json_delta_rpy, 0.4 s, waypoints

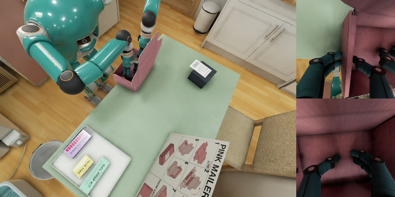R 492 -24 20, 26 -5 -96, 4 -100 6, 28, tips 0 -22 144, 12 19 145, -12 26 145. L 466 112 32, 2 -19 -98, 9 -98 19, 19, tips 0 22 145, 12 -14 145, -12 -14 145. Base. Camera 764 -424 717, -15 41 -90, 84 53 10

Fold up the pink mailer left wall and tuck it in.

{"right": {"position": {"x": -0.2, "y": -3.4, "z": -14.3}, "rotation": {"roll": -0.7, "pitch": 0.5, "yaw": -0.1}, "grip": 0.10, "thumb": {"thumb_x": 0.0, "thumb_y": 3.2, "thumb_z": 0.0}, "index": {"index_x": 0.0, "index_y": 0.8, "index_z": 0.6}, "middle": {"middle_x": 0.0, "middle_y": -3.6, "middle_z": 0.8}}, "left": {"position": {"x": 2.1, "y": 2.1, "z": 3.2}, "rotation": {"roll": -4.6, "pitch": -0.4, "yaw": -0.1}, "grip": 0.00, "thumb": {"thumb_x": 0.0, "thumb_y": -22.4, "thumb_z": -8.8}, "index": {"index_x": 0.0, "index_y": 12.8, "index_z": -4.2}, "middle": {"middle_x": 0.0, "middle_y": 12.3, "middle_z": -4.1}}}
